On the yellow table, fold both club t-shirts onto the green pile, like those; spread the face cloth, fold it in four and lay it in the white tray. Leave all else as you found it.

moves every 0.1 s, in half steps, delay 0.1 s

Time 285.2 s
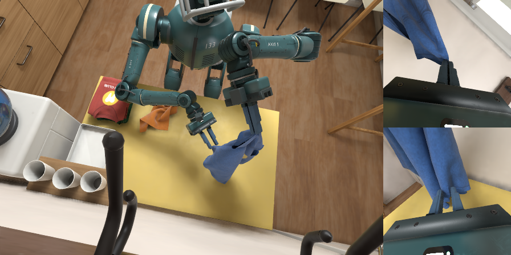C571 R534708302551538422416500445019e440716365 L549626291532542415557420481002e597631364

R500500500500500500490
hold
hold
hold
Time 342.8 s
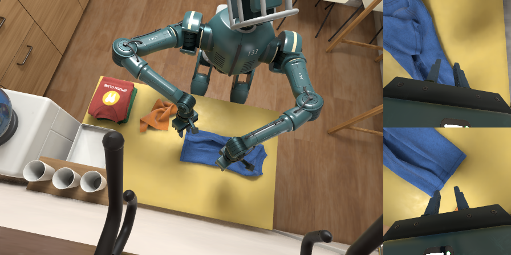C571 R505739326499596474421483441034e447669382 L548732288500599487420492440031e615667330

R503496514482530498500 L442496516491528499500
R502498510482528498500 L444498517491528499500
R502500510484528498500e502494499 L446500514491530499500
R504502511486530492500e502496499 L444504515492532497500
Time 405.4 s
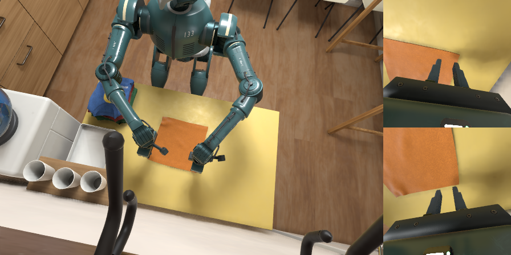C571 R466743303501600501470501405027e433690370 L519743288499600500471500404029e561679348

R495510481 L496510478
hold
hold
hold
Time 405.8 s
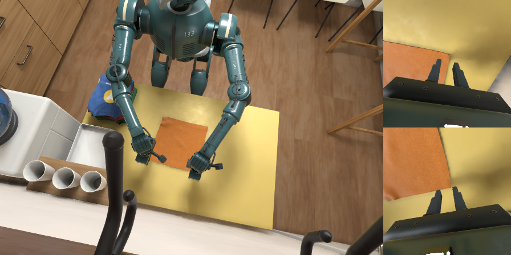C571 R465745300500600500469500405027e438691370 L518745284499600500470500405029e558681347

R499510498 L500508500499498498500
R499518498 L499518498499498498497
R499528498500502500500 L499528498500498500500
R497534499 L499534498
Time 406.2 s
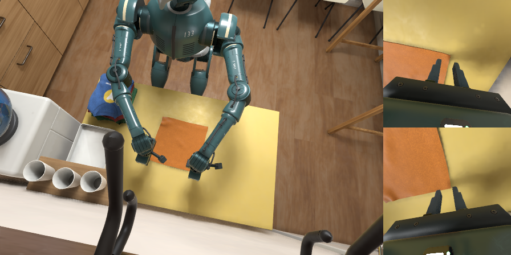C571 R464747300500600500469500405027e438692370 L518747284500600500471500404029e557682347

R497538499 L498536501500498500500e494510500
R497538499500502500497 L498536501500496500500
R497530499 L499528498
R499520498 L501520497500498500500
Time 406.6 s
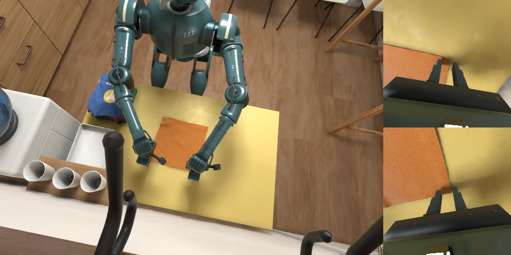C571 R464755299500600500468500405024e439696370 L518755284500600500473500404026e556685347

R499510498 L500510500
L500506500
hold
hold
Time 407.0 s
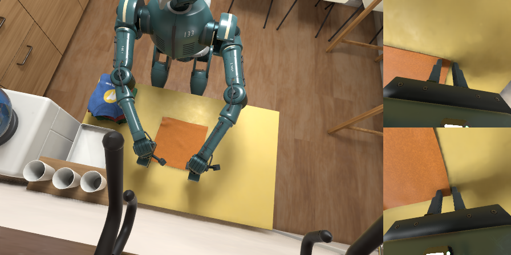C571 R464757299500600500467500405024e440697370 L518757283500600500474500403026e555687347

hold
hold
R501504502500500500496 L501506502500500500494
R501504504500500500491 L501506504500500500489
R501502504 L501506504
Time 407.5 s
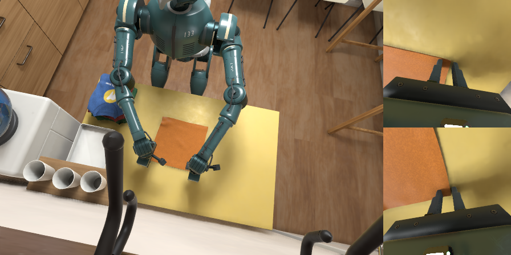C571 R464758300500600500467500405019e440697370 L518757284500600500474500403020e555687347

R499502503500500500494 L501506504500500500494
R500502504 L502506506
R501504504500500500497 L502506506500500500497
R502504506 L502506506
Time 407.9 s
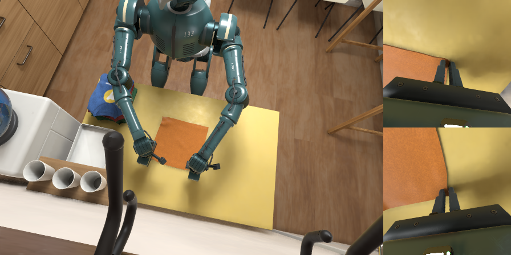C571 R464757300500600500468500405006e437697370 L518757284500600500474500403008e557686347

R501502504500500500495 L503508507
R501502504 L503508507
R500502504 L504508505
hold
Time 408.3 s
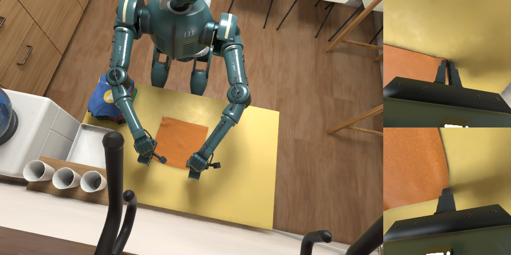C571 R464757301500600499468499405000e435697370 L518757285499600499474499403008e559685347

hold
hold
R500498500502502499510 L503506503502500499503
R500494500 L503504503502500499513
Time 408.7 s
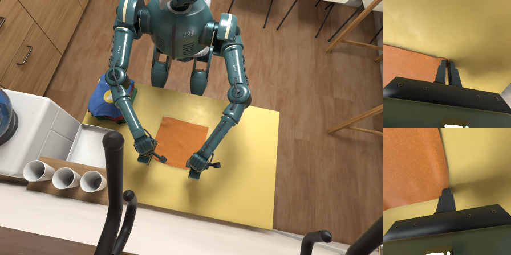C571 R464757302500600500467500406002e435697370 L518756285499600500474500403008e559685347

R502492499500500500500 L503500501
R502490499500500500510 L501496502499500498511
R500492500500500500500 L501496502
R500494500500500500512 L502494499500500500507
